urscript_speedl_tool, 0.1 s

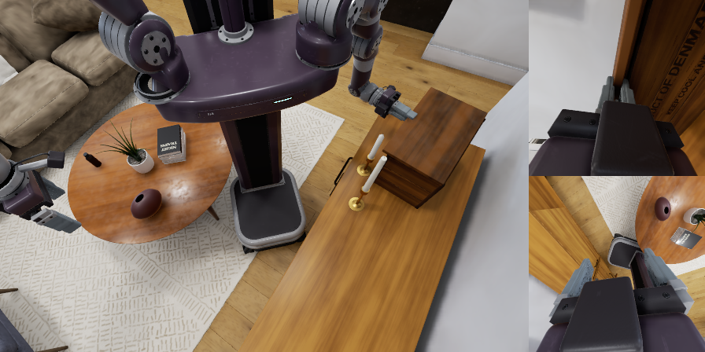R -487 497 205, -1 100 0, -65 -1 76, 94. L 455 759 620, 69 3 -72, -3 100 2, 14. Camera 974, -8 88 47, 100 9 0

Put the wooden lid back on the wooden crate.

speedl(in_tool([0.000, 0.000, 0.000, 0.00, 0.00, 0.00]), a=5) # right
rq_move(0) # right
speedl(in_tool([-0.004, 0.010, 0.000, 0.00, 0.00, 0.00]), a=5) # left
rq_move(255) # left
